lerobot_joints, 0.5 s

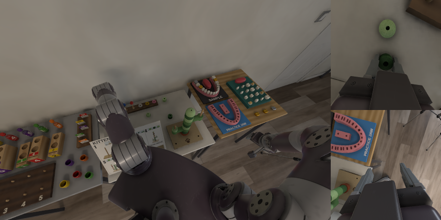R joints 22 -7 62 99 -55 -1 53, 410 -326 297, 40 -15 -90, -34 -94 1, 78. L joints 56 75 18 88 -1 -13 1, 276 507 20, 11 16 -98, 83 -56 0, 38. Torso joints 808. Base. Head 25 57. Camera 6 31 951, 50 23 -84, 42 -91 0
{"right_j1.pos": 21.8, "right_j2.pos": -6.6, "right_j3.pos": 62.4, "right_j4.pos": 99.0, "right_j5.pos": -54.7, "right_j6.pos": -0.6, "right_j7.pos": 52.9, "right_grip.pos": 83, "left_j1.pos": 56.1, "left_j2.pos": 74.5, "left_j3.pos": 18.3, "left_j4.pos": 88.4, "left_j5.pos": -1.0, "left_j6.pos": -12.9, "left_j7.pos": 0.8, "left_grip.pos": 41, "t1.pos": 807.9, "forward.pos": 0.0, "left.pos": 0.0, "turn_left.pos": 0.0, "pan.pos": 24.6, "tilt.pos": 56.7}

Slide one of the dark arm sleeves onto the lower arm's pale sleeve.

{"right_j1.pos": 21.8, "right_j2.pos": -6.5, "right_j3.pos": 62.3, "right_j4.pos": 99.0, "right_j5.pos": -54.7, "right_j6.pos": -0.6, "right_j7.pos": 52.9, "right_grip.pos": 83, "left_j1.pos": 53.6, "left_j2.pos": 57.1, "left_j3.pos": 19.8, "left_j4.pos": 102.6, "left_j5.pos": -0.8, "left_j6.pos": -11.4, "left_j7.pos": 0.8, "left_grip.pos": 30, "t1.pos": 807.9, "forward.pos": 0.0, "left.pos": -0.2, "turn_left.pos": 0.0, "pan.pos": 24.6, "tilt.pos": 56.7}
